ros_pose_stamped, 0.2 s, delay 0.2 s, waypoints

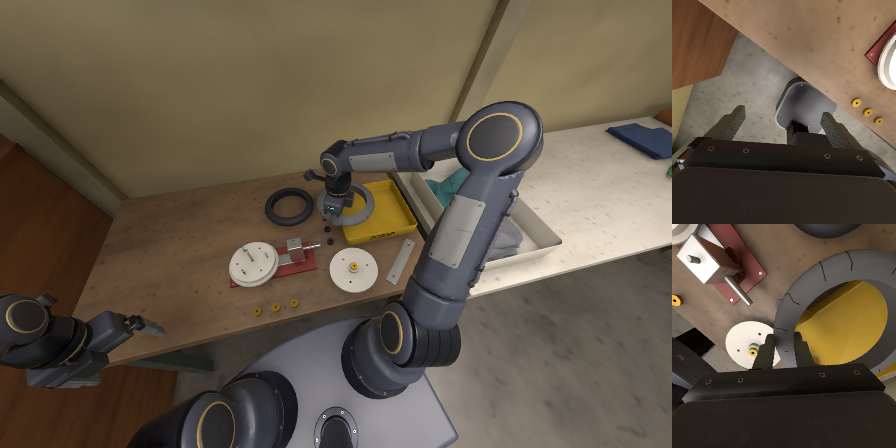R 442 -199 949, -1 1 -100, 76 -65 -1, 26. L 252 337 991, 0 0 -100, 36 -93 0, 110. Base. Camera 40 -28 1508, 55 -23 -80, -38 -92 0
right_pose: {position: {x: 0.4423, y: -0.1991, z: 0.9493}, orientation: {x: -0.909, y: -0.417, z: 0.003, w: 0.006}}
right_gripper: {position: 0.0260}
left_pose: {position: {x: 0.2524, y: 0.3372, z: 0.9915}, orientation: {x: 0.984, y: 0.181, z: 0.002, w: 0.001}}
left_gripper: {position: 0.1100}
base: {forward: 0.0000, left: 0.0000, turn_left: 0.000}

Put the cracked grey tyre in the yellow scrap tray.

right_pose: {position: {x: 0.4665, y: -0.2965, z: 0.9134}, orientation: {x: -0.937, y: -0.349, z: 0.000, w: 0.003}}
right_gripper: {position: 0.0000}
left_pose: {position: {x: 0.2518, y: 0.3371, z: 0.9916}, orientation: {x: 0.984, y: 0.181, z: 0.002, w: 0.001}}
base: {forward: -0.0001, left: -0.0003, turn_left: 0.000}
